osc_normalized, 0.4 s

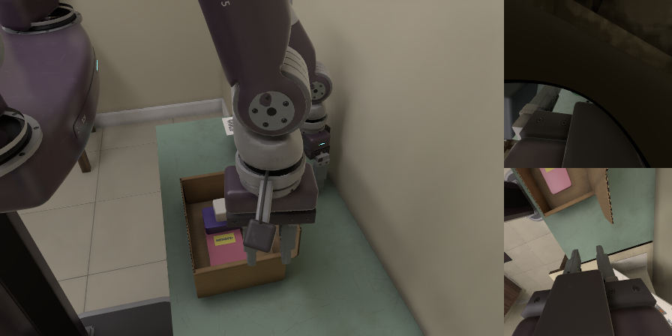R 357 -271 211, 0 0 -100, 99 -17 0, 32. L 534 66 27, 0 0 -100, 24 -97 0, 94. Base. Camera 275 -558 596, 16 75 -64, 98 -22 -1

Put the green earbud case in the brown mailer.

[0.000, 0.000, 0.000, 0.000, 0.000, 0.000, 0.33, -0.001, 0.001, -0.041, -0.005, -0.006, -0.002, -1.00, 0.000, 0.000, 0.000]
